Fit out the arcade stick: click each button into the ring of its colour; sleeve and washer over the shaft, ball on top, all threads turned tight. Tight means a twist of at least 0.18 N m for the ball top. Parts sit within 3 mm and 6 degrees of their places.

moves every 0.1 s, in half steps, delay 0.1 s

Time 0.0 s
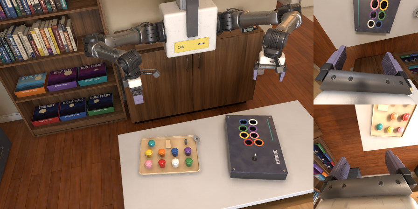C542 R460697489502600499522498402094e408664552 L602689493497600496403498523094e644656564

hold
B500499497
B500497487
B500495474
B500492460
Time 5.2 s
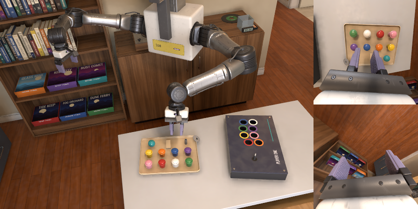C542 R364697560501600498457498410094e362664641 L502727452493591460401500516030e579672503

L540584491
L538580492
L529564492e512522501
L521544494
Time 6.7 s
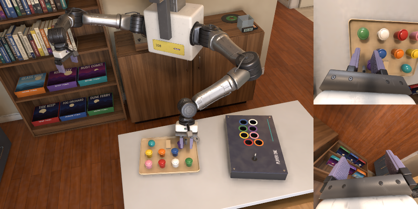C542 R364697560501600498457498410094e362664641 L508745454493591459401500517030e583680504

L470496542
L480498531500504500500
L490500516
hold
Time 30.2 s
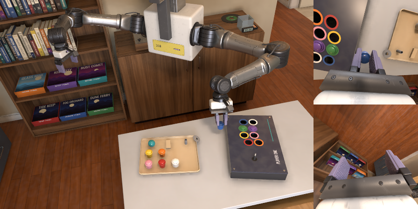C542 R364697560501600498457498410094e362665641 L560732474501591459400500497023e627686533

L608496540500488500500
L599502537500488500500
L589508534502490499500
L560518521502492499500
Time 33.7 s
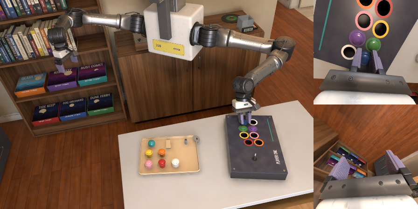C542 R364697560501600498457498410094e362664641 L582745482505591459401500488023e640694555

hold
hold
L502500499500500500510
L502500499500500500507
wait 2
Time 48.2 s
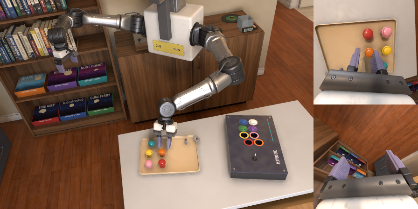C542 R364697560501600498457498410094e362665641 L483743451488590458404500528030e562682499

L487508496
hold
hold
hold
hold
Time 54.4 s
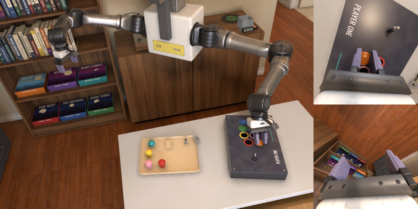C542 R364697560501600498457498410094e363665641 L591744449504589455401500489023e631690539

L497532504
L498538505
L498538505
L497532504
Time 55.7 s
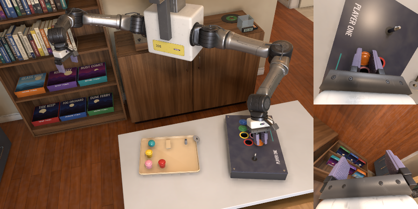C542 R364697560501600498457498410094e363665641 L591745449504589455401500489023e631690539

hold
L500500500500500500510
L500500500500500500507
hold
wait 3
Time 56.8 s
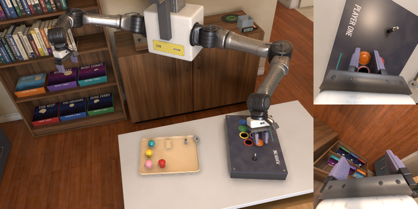C542 R364697560501600498457498410094e363665641 L590741449504589455401500489030e631690539

L437468491500508500500
L406480487500510500500
L387488485500510500500
L381498486502512499500
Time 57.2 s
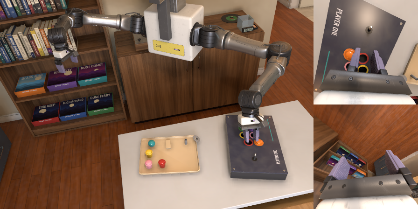C542 R364697560501600498457498410094e363665641 L574737447502589455400500495030e625687530

L381502486500512500500
L383504485500512500500e435482443
L383504485500512500500
L383504485500512500500
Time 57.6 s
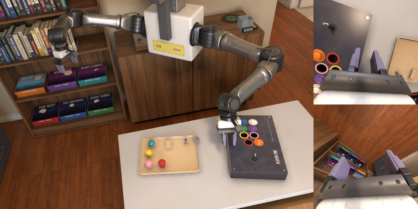C542 R364697560501600498457499410094e363665641 L549737444498589455400500504030e611684518

L381508486500512500500
L381508486500512500500
L381506486500512500500
L383506485498512501500
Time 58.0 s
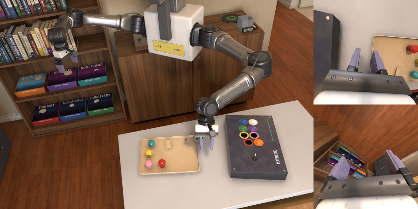C542 R364697560501600498457498410094e363665641 L522739441494590456401500513030e594684507

L383506485498512501500e406496465
L383508485500512500500e399496468
L382506484500512500500
L383510485500512500500
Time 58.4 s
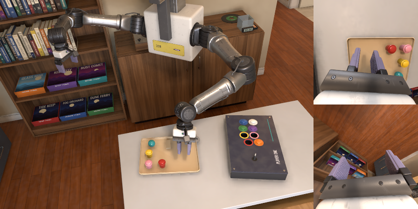C542 R364697560501600498457498410094e363665641 L501740438491590456402500521030e573684501

L388514487500512500500
L411518492500510500500
L438518493498508501500
L470514495
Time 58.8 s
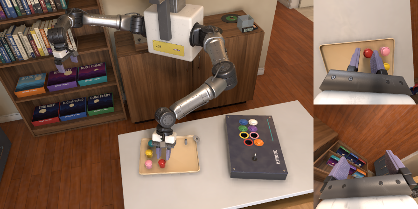C542 R364697560501600498457498410094e363665641 L481744436488589457404500528030e555687499

hold
hold
hold
hold
L500512500
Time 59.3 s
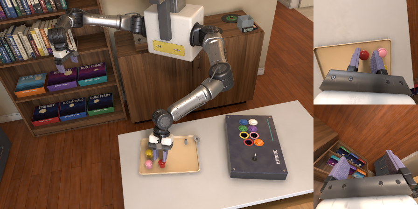C542 R364697560501600498457498410094e363665641 L481744436487589457404500528030e554688499

L501524497
L501530497
L500524500
L500516500
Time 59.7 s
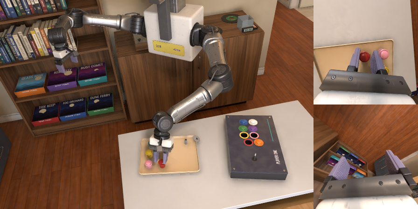C542 R364697560501600498457498410094e363665641 L481749435487589457404500528030e553690499

L500510500
hold
hold
L500500500500500500482
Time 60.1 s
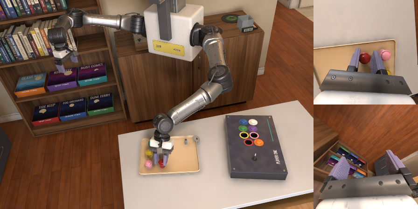C542 R364697560501600498457498410094e363665641 L481751435487589457404500528030e553691499

hold
hold
hold
hold
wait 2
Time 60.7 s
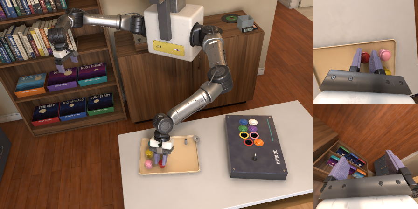C542 R364697560501600498457498410094e363665641 L481751435487589457404500528023e553691499

hold
L503484501
L513468503500498500500
L538458505501494502500
L567460509501492502500
L592466514502490499500e590470510
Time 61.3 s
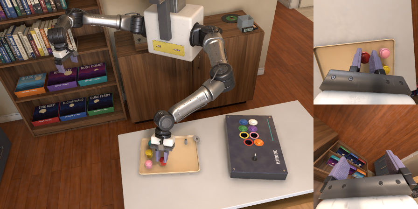C542 R364697560501600498457498410094e363665641 L488743436488589456403499525023e562687499

L605474516502490499500e594476513
L609478516500490500500e597482518
L609482516500490500500
L610484518500488500500
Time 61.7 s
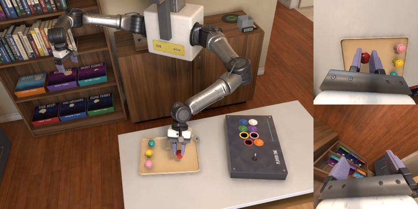C542 R364697560501600498457498410094e363665641 L510738440491589456402500518023e582683503

L610486518502488499500
L609488516502490499500
L609486516500490500500
L610486518500488500500
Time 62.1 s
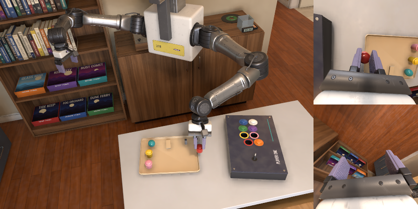C542 R364697560501600498457498410094e363665641 L532735443495589455401499511023e601683511

L610488518500488500500
L609488516500490500500e575502554
L611488515500490500500
L612490517502490499500
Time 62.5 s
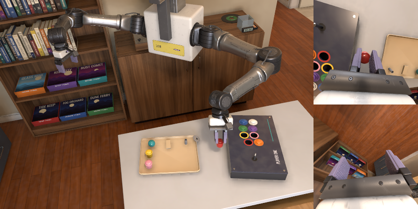C542 R364697560501600498457498410094e363665641 L552733447498589455400499504023e616684522

L610494518501490497500
L600500516499490498500
L588506514500490500500
L561516510500492500500
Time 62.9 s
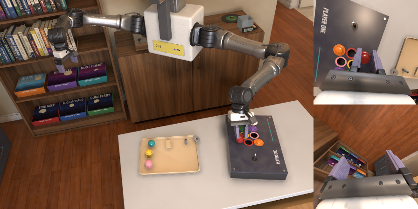C542 R364697560501600498457498410094e363665641 L574732450501589455400500497023e627688534

L531520504
L510516502
hold
hold
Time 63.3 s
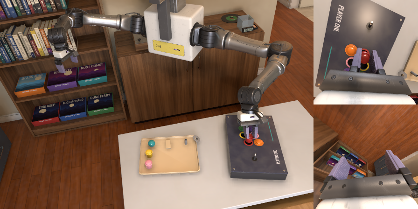C542 R364697560501600498457498410094e363665641 L580735451503589455400500494023e629689536

hold
hold
L499506498
L501514497
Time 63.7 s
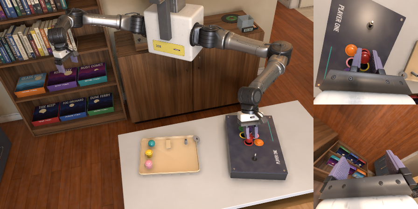C542 R364697560501600498457498410094e363665641 L580736451503589455400500494023e629689536

L501522497
L500526500
L498528501
L500528500
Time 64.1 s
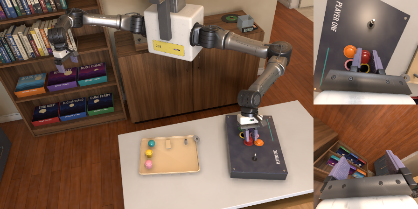C542 R364697560501600498457498410094e363665641 L580741451503589455400500494023e629689535

L500522500
L500518500
hold
hold
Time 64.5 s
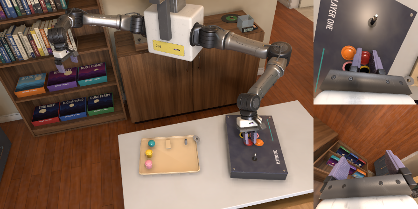C542 R364697560501600498457498410094e363665641 L580744451503589455400500494023e629689535

hold
L500514500
L499524503
L499532503
L499536503
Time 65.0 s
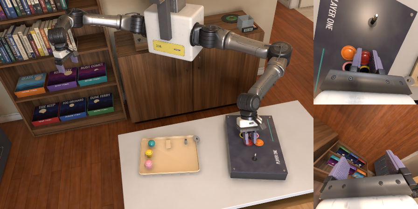C542 R365697559501600498457498410094e363665641 L580744451502589455400500494023e629689535

L499538503
L499532503
L499514503
L500496500
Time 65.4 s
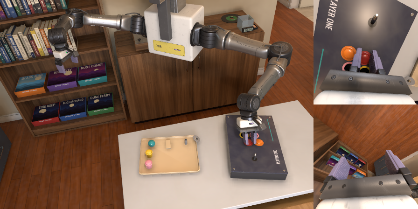C542 R364697559501600498457498410094e363665641 L580745451503589455400500494023e629690535

L499492498
hold
hold
hold
L499500498
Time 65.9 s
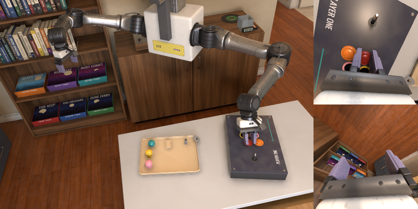C542 R364697560501600498457498410094e363665641 L580745451503589455400500494023e628690535

hold
hold
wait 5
L499500498500500500510
L499500498500500500507
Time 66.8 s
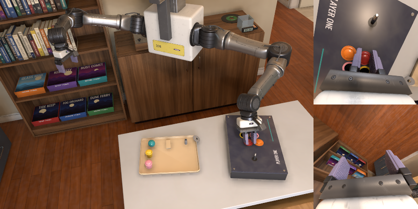C542 R364697560501600498457498410094e363665641 L580745451503589455400500494023e628690535

hold
hold
hold
L499490503
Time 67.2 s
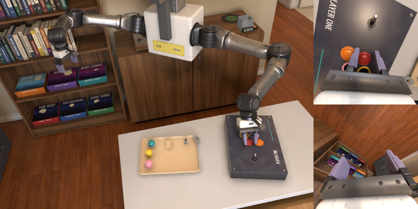C542 R364697560501600498457498410094e363665641 L580745451503589455400500494030e628689535

L496470500
L472460498500504500500
L439466499500508500500
L406478501500510500500
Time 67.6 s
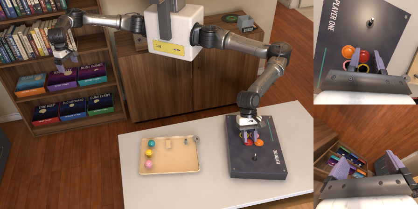C542 R364697560501600498457498410094e363665641 L574738451501589455400500497030e627688533

L388488501500512500500
L380496498500512500500
L378500499502514499500e434484441
L377504500502514499500
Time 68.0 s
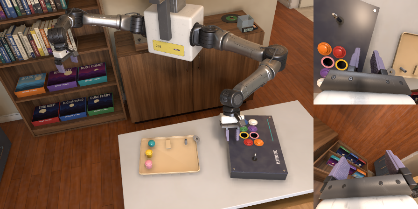C542 R364697560501600498457498410094e363665641 L550737451498590455400500505030e615686521

L377504500500514500500
L377508502501512502500
L379508501501512502500
L379508501500514500500
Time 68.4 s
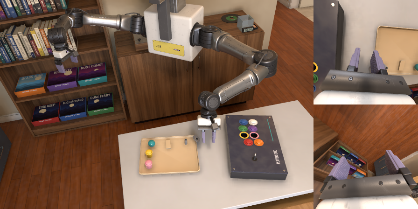C542 R364697560501600498457498410094e363665641 L528738451494590456401500513030e599685510

L378506499500514500500e407496458
L377506500500514500500e401490463
L377506500500514500500
L379506501500514500500
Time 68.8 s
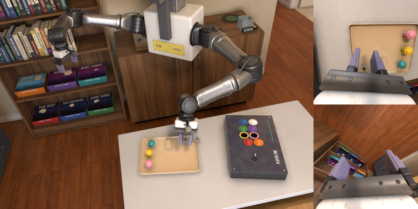C542 R364697560501600498457499410094e363666641 L500740450490590457403501524030e579684502

L379506501501512502500
L379512501501512502500
L382514502500514500500
L402514501500512500500
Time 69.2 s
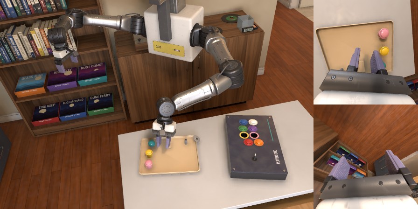C542 R364697560501600498457498410094e363666641 L478741450486590459405500532030e557686499

L431520501500508500500
L463516498
L487508500
hold
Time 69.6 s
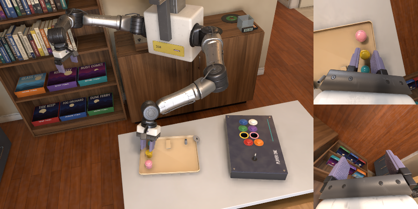C542 R364697560501600498457498410094e363666641 L466744451484590460407500536030e548689499

hold
hold
Re498490501 L500502500e500492500
L499512498500502500500
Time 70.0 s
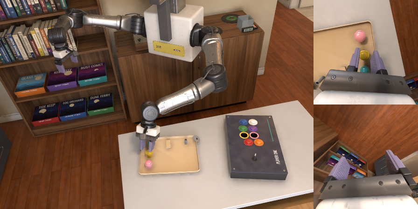C542 R364697560501600498457499410094e363665641 L466745451484590460407500536030e548688499

L499522498
L500530500
L501524502
L500518500
